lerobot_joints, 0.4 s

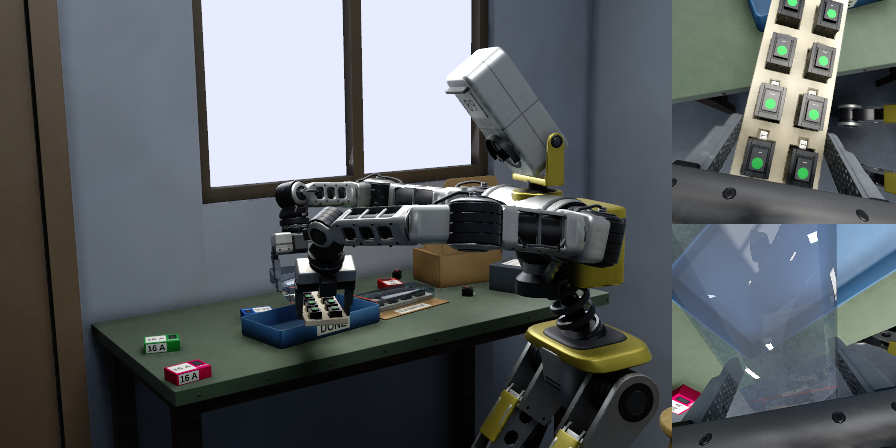R joints 94 58 -87 88 -75 88 121, 480 -283 128, 0 26 -97, -100 0 0, 89. L joints 102 18 -103 75 -55 64 131, 500 -26 135, -7 -47 -88, -99 13 0, 83. Torso joints 334. Base. Camera 910 1453 557, -28 -95 -16, -96 29 -3
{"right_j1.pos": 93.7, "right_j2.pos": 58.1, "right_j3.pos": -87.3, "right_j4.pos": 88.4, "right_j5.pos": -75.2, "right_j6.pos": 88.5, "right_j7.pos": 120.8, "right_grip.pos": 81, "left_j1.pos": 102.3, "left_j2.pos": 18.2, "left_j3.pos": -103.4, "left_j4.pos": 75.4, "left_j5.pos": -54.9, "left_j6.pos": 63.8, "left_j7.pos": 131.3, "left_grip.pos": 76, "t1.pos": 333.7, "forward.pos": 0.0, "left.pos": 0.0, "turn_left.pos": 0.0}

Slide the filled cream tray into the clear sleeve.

{"right_j1.pos": 93.8, "right_j2.pos": 58.1, "right_j3.pos": -87.3, "right_j4.pos": 88.5, "right_j5.pos": -75.2, "right_j6.pos": 88.5, "right_j7.pos": 120.9, "right_grip.pos": 79, "left_j1.pos": 101.8, "left_j2.pos": 16.4, "left_j3.pos": -103.0, "left_j4.pos": 72.6, "left_j5.pos": -54.5, "left_j6.pos": 64.3, "left_j7.pos": 130.5, "left_grip.pos": 69, "t1.pos": 333.8, "forward.pos": -0.1, "left.pos": 0.1, "turn_left.pos": 0.0}
